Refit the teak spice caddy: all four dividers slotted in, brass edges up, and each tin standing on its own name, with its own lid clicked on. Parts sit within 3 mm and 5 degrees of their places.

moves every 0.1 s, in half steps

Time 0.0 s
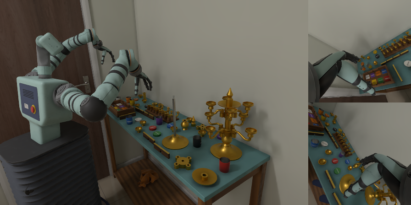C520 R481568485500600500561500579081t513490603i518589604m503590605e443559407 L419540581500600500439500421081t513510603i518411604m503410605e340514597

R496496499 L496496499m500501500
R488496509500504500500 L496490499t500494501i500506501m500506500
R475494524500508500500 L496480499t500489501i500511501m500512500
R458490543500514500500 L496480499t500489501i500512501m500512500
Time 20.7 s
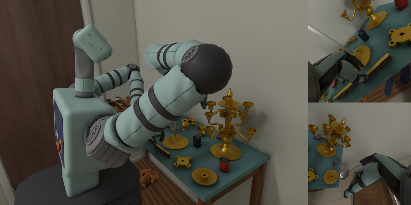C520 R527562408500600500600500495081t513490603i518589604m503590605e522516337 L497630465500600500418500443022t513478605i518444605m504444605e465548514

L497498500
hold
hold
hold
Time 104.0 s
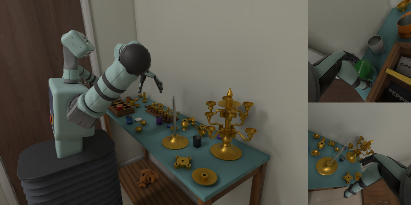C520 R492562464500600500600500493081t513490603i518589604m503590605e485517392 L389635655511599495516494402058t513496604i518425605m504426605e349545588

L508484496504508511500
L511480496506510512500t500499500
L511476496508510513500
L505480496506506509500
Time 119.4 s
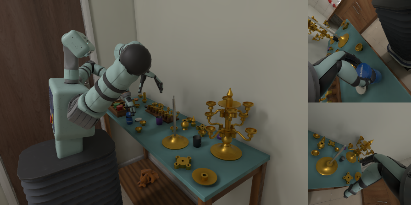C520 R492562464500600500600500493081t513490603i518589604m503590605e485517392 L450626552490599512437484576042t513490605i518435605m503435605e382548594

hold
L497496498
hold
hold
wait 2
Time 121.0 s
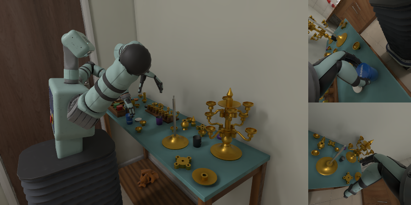C520 R492562463500600500600500493081t513490603i518589604m503590605e485517392 L449629554490599512438485577042t513490605i518435605m503435605e381550595

L493508502492500494500
L495508504484500488500
L496514502482500487500
L499518502488500489500
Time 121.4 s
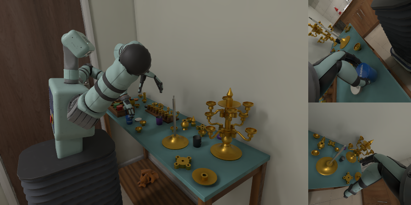C520 R492562463500600500600500493081t513490603i518589604m503590605e485517392 L448632554498600502437498577042t513490605i518435605m503435605e376553595

L497512500
L498508499498500499500
Le507500500
hold
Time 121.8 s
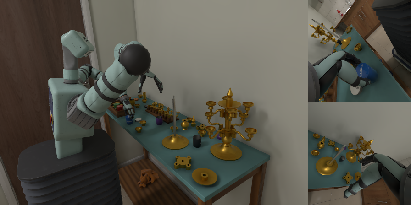C520 R492562463500600500600500493081t513490603i518589604m503590605e485517392 L448632554500600500437500577042t513490605i518435605m503436605e375554595

hold
L498502499
L498494499
L500478500
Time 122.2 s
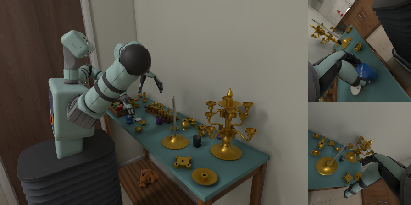C520 R492562463500600500600500493081t513490603i518589604m503590605e485517392 L448631554500600500437500578042t513490605i518435605m503435605e375553595

L498460506500498500500
L490448533500486500500
L486446562501476498500
L483458582500470500500
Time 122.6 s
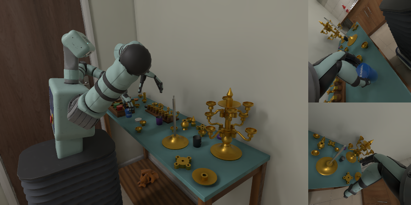C520 R492562463500600500600500493081t513490603i518589604m503590605e485517392 L446621564501600500428500569042t513490605i518435605m503435605e367548594

L482472591500466500500
L481480596500464500500
L482482597502464501500
L482480594502464501500
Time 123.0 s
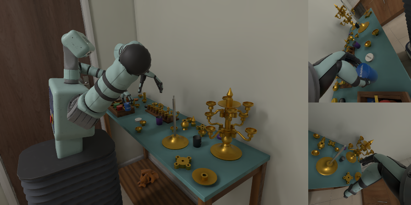C520 R492562464500600500600500493081t513490603i518589604m503590605e485517392 L443617585500600500412500547042t513490605i518435605m503435605e357546591

L483480592502464501500
L482484587500468500500
L485492576500472500500
L490508547502482501500
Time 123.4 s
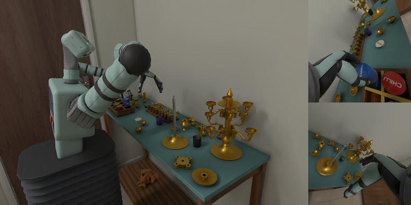C520 R492562464500600500600499493081t513490603i518589604m503590605e485517392 L439615603500600499403500526042t513490605i518435605m503435605e353545590

L496518519503492500500
L499514502
hold
hold
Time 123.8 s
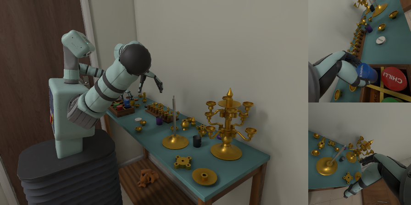C520 R492562464500600500600500493081t513490603i518589604m503590605e485517392 L439618605500600500403500524042t513490605i518435605m503435605e354546590

L500496497
hold
hold
L500510497
L500522497
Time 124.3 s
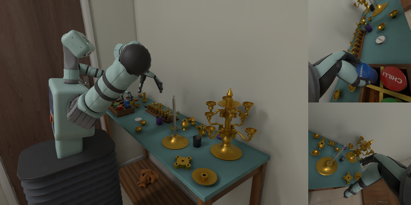C520 R492562464500600500600500493081t513490603i518589604m503590605e485517392 L439620605500600500403500524042t513490605i518435605m503435605e354546590

L500530497e520506507
L500532497
L500524497
L498514499
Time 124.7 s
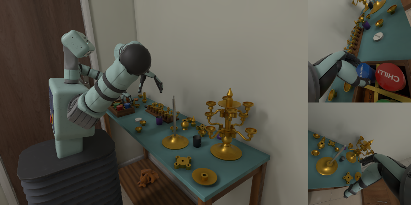C520 R492562464500600500600500493081t513490603i518589604m503590605e485517392 L439627605500600500403500524042t513490605i518435605m503435605e357547591

L497504498
hold
L500498497
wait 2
Lt501482497i499511498m501506498
Lt500494500i500504500m500502500
Lt500501500i500499500m500499500
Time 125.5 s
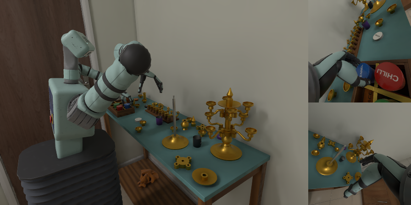C520 R492562463500600500600500493081t513490603i518589604m503590605e485517392 L439627604500600500403500524045t512492605i518434605m503435605e357548591

Lt500501500i500499500
Lt500501500i500498500m500498500
Lt500502500i500498500m500497500
Lt500505500i500493500m500493500
Lt500506500i500492500m500492500
Lt500503500
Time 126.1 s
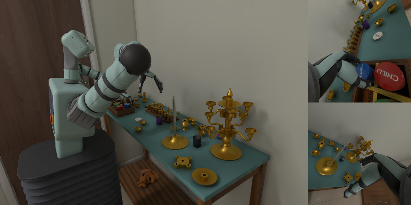C520 R492562464500600500600500493081t513490603i518589604m503590605e485517392 L439627605500600500403500524056t512496605i518428605m503428605e357548591

hold
L498494499m501498500
L498478499m501499500
L502464494500498500500
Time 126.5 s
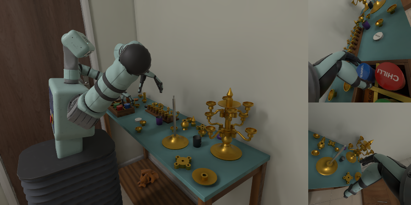C520 R492562464500600500600500493081t513490603i518589604m503590605e485517392 L439626605500600500403500524060t512497605i518425605m503425605e356547591

L513464472500496500500
L527472448500496500500
L537494430500494500500
L544512421500492500500
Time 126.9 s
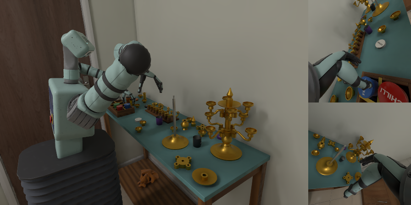C520 R492562463501600500600499493081t513490603i518589604m503590605e485517392 L444621595500600500402500520060t512497605i518425605m504425605e357546591

L547520418500492500500
L545522416500492500500
L545522416500492500500
L544522418498492499500
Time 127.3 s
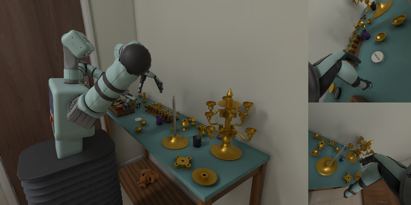C520 R492562464500600500600500493081t513490603i518589604m503590605e485517392 L455627577499600500401499515060t512497605i518425605m504425605e369548594

L542522424498492499500e570524507
L535526436501492498500
L520526460
L506524485
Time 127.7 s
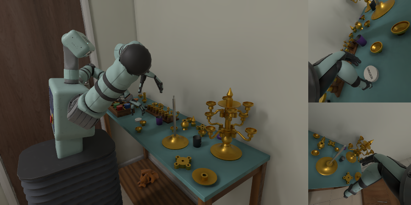C520 R492562463500600500600500493081t513490603i518589604m503590605e485517392 L463633564500600501400499510060t512497605i518425605m504425605e381554595

L500514497
L498504499
hold
hold
L498496499
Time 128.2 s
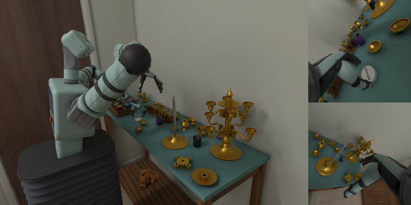C520 R492562463500600500600500493081t513490603i518589604m503590605e485517392 L463635564500600500400500510060t512497605i518425605m504425605e381556595

hold
hold
L498510499
L498524499497500500500
L498528499
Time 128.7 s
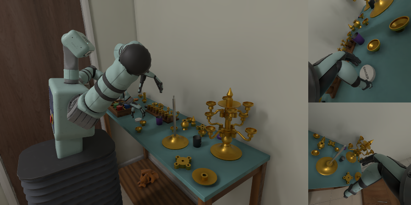C520 R492562463500600500600500493081t513490603i518589604m503590605e485517392 L463638564500600499400500510060t512497605i518425605m504425605e382558596

L498524499
L497514498
hold
hold
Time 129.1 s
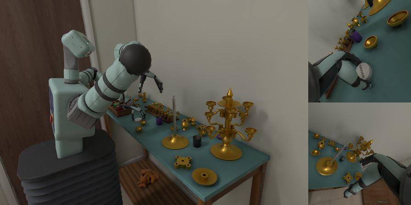C520 R492562463500600500600500493081t513490603i518589604m503590605e485517392 L462642564500600499400500510060t512497605i518425605m504425605e382560596

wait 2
Lt500496500i500506500m500505500
hold
Lt500496500m500505500
Lt500496500i500505500m500505500
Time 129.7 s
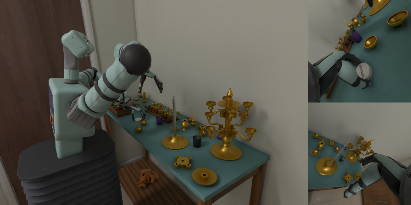C520 R492562463500600500600500493081t513490603i518589604m503590605e485517392 L462642564500600499400500510052t513494605i518430605m504429605e382560596

Lt500496500i500505500m500505500
Lt500496500i500505500m500505500
Lt500501500i500499500m500505500
Lt500501500i500501500m499500500
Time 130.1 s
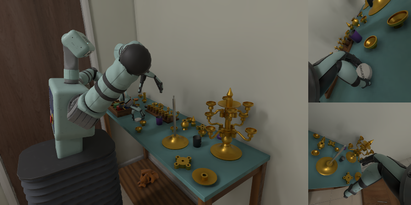C520 R492562463500600500600500493081t513490603i518589604m503590605e485517392 L462642564500600499400500510046t512492605i518433605m504434605e382560596

Lt501491500i500505500m500501500
Lt501481498i500511499m500504499
Lt501476496i500514497m500507498
Li499514497
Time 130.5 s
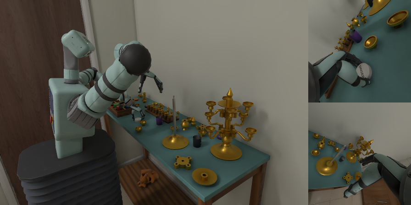C520 R492562463500600500600500493081t513490603i518589604m503590605e485517392 L462642564500600499400500510043t513489605i518434605m503434605e382560596

L498486499t501478496i499516497m500510498
L498466499
L498440503501498498500m501509498
L492414511501494498500
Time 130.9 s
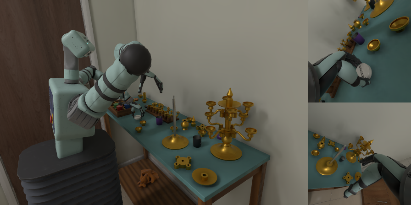C520 R492562464500600500600500493081t513490603i518589604m503590605e485517392 L462635565500600500400500509042t513490605i518435605m503435605e380556595

L481408528500488500500
L469422554501478498500
L458446576500468497500
L451468588500464497500
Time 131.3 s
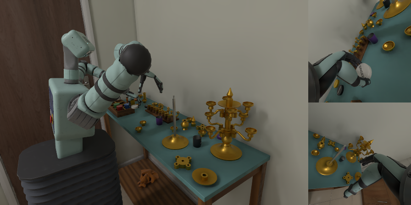C520 R492562463500600500600500493081t513490603i518589604m503590605e485517392 L456619576502600500400502493042t513490605i518435605m503435605e367546593

L449486592501464496500
L449496592502462497500
L450500593502462497500
L450500593502462497500
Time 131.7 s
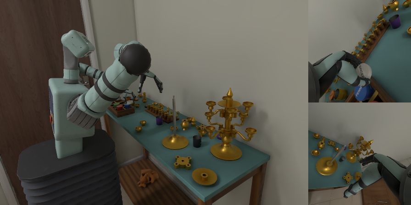C520 R492562464500600500600500493081t513490603i518589604m503590605e485517392 L445618596505600501406505465042t513490605i518435605m503435605e354544590

L449500592502462497500
L450500590504462498500
L450500590505462496500
L449500592505462496500
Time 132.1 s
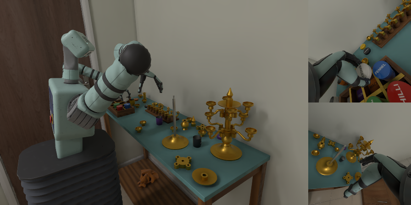C520 R492562464500600500600500493081t513490603i518589604m503590605e485517392 L436619615506600504418507443042t513490605i518435605m503435605e348543587

L452500591504462498500
L452500591504462498500
L450500590504462498500
L450500590506462499500
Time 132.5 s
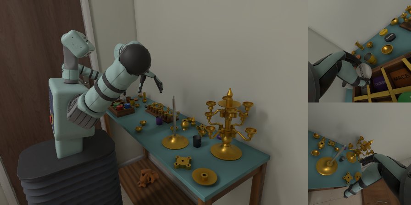C520 R492562464500600500600500493081t513490603i518589604m503590605e485517392 L423620638507599508441511420042t513490605i518435605m503435605e347544587

L452500591506462499500
L452500591506462499500
L454502588506462499500e528512513
L459504582506466499500e538510516
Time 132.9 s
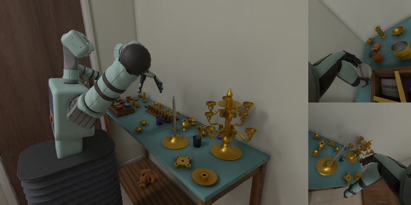C520 R492562464501600500600499493081t513490603i518589604m503590605e485517392 L412621658505599512466513407042t513490605i518435605m503435605e351546589

L470510560506474499500e534514515
L484520528504486501500
L495520506
L500508500
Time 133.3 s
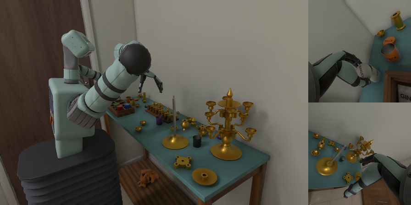C520 R492562464500600500600500493081t513490603i518589604m503590605e485517392 L408625667503599515478515404042t513490605i518435605m503435605e355549591

hold
hold
hold
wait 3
L501494496
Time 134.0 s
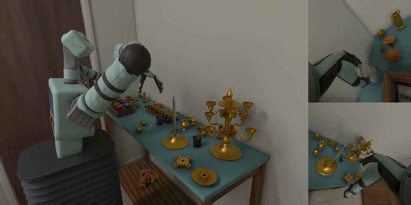C520 R492562464500600500600500493081t513490603i518589604m503590605e485517392 L408625667503599515478515404042t513490605i518435605m503435605e356549591

hold
hold
hold
L502502501502500497500
L504506508504500495500
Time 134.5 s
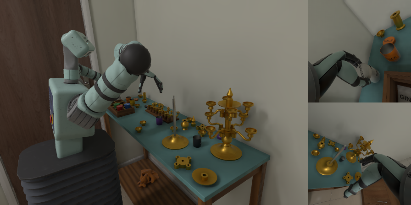C520 R492562464500600500600499493081t513490603i518589604m503590605e485517392 L408626667504599516478516404042t513490605i518435605m503435605e356549592

L504508508
L501508508
L501506508
L501504508500500500500
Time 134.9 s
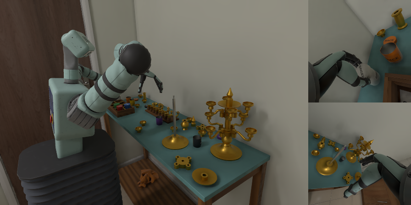C520 R492562464500600500600500493081t513490603i518589604m503590605e485517392 L409628670505599516478517404042t513490605i518435605m503435605e358551593

L501506506490500503500
L500508503479500504500
L502512501479500504500
L501516498485500504500
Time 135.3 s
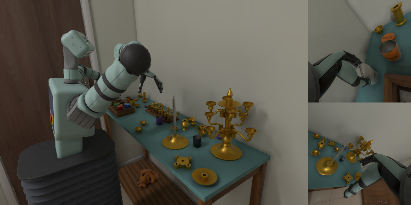C520 R492562464500600500600499493081t513490603i518589604m503590605e485517392 L409631671503600505478505403042t513490605i518435605m503435605e363553594

L500510497
hold
hold
L500502497
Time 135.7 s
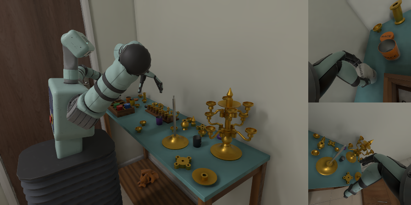C520 R492562463500600500600500493081t513490603i518589604m503590605e485517392 L409632671502600502478502403042t512489605i518435605m503435605e364554594

L498494496
L498478496501500498500
L500456493
L504430475
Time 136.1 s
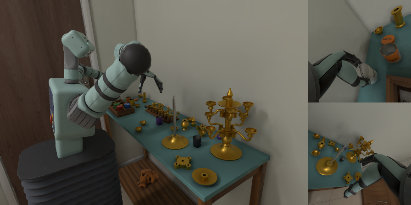C520 R492562464500600499600500493081t513490603i518589604m503590605e485517392 L409628671502600502478503403042t512490605i518435605m503435605e362552593

L506420455
L512434431
L516460412499502502500
L518480409
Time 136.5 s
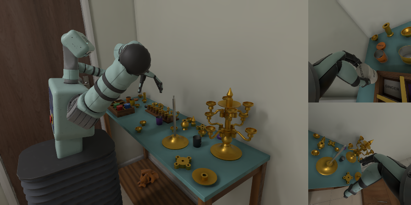C520 R492562463500600500600500493081t513490603i518589604m503590605e485517392 L412614655502600503477503403042t512490605i518435605m503435605e352544589

L517494418
L510512447
L502522477
L502516491
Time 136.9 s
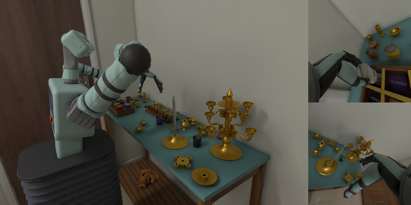C520 R492562464500600500600500493081t513490603i518589604m503590605e485517392 L414618646502600502477503403042t512490605i518435605m503435605e349544587

hold
hold
hold
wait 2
L500498497
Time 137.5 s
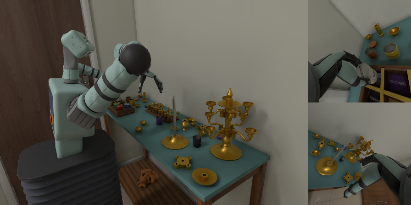C520 R492562464500600500600499493081t513490603i518589604m503590605e485517392 L414618646502600502477502403042t512490605i518435605m503435605e349544588

L500508497498502499500
L498522496
L498530496498500499500
L500532497
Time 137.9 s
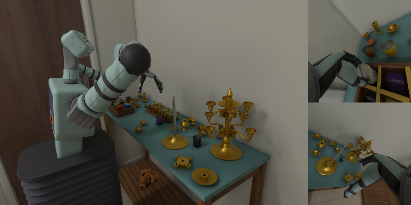C520 R492562464500600500600499493081t513490603i518589604m503590605e485517392 L414624645503600501476501403042t512490605i518435605m503435605e350545588

L500524497
L500512497
L500504497
hold
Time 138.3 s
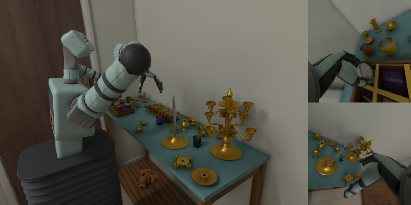C520 R492562463500600500600499493081t513490603i518589604m503590605e485517392 L414627645503600501476501403042t512490605i518435605m503435605e352546589

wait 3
Lt501488499i499508499m501504500
Lt500499500i500500501m500501500
Lt500501500i500499500m500499500
Lt500501500i500499500m500498500
Lt500502500i500498500m500498500
Lt500502500i500497500m500497500
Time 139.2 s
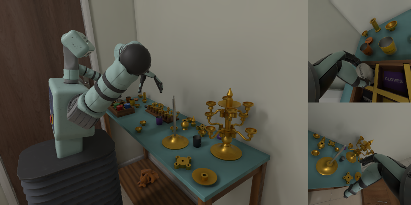C520 R492562464500600500600500493081t513490603i518589604m503590605e485517392 L414627645503600501476501403047t512492605i518433606m504433605e352546589

Lt500507500i500491500m500492500
Lt500505500
Lt500503500i500495500
hold
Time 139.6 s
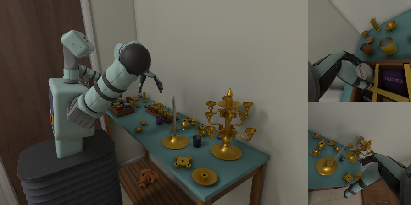C520 R492562464500600500600499493081t513490603i518589604m503590605e485517392 L414627645503600501476501403060t512497605i518425606m503425605e352546589

L500486497
L500466497
L518458493500502500500
L548466486502506501500
